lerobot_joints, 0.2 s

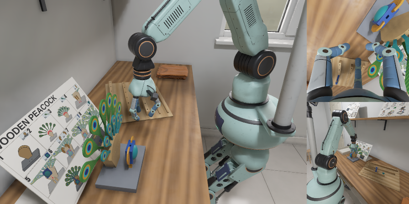R joints -28 21 105 -4 46 25, 413 223 182, 1 2 -100, 100 8 1, 45, tips 0 -31 147, 26 15 147, -26 16 147. Torso joints 283. Base. Camera 312 805 595, 9 -85 -52, -99 -11 2
{"j1.pos": -27.6, "j2.pos": 21.4, "j3.pos": 105.3, "j4.pos": -3.8, "j5.pos": 45.9, "j6.pos": 25.5, "grip.pos": 32, "thumb_x.pos": 0.0, "thumb_y.pos": -30.9, "thumb_z.pos": 146.7, "index_x.pos": 26.1, "index_y.pos": 15.4, "index_z.pos": 146.7, "middle_x.pos": -25.9, "middle_y.pos": 16.0, "middle_z.pos": 146.9, "t1.pos": 283.3, "forward.pos": 0.0, "left.pos": 0.0, "turn_left.pos": 0.0}

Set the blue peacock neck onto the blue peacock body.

{"j1.pos": -20.3, "j2.pos": 19.8, "j3.pos": 108.5, "j4.pos": -2.5, "j5.pos": 44.5, "j6.pos": 14.9, "grip.pos": 31, "thumb_x.pos": 0.0, "thumb_y.pos": -29.8, "thumb_z.pos": 146.6, "index_x.pos": 26.2, "index_y.pos": 15.5, "index_z.pos": 146.7, "middle_x.pos": -25.8, "middle_y.pos": 15.0, "middle_z.pos": 146.9, "t1.pos": 283.4, "forward.pos": 0.0, "left.pos": 0.1, "turn_left.pos": 0.0}
